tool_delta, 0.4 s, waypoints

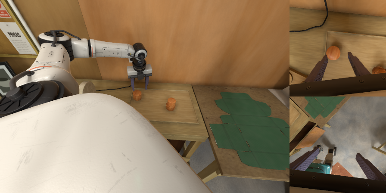R 380 81 -79, 0 100 0, 55 0 -84, 128. L -32 471 566, -3 98 19, 98 -1 18, 69. Base. Head 57 44. Camera 1358, 0 69 72, 100 0 0

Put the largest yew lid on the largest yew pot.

R500500500 L508481526502498496500 B500500500
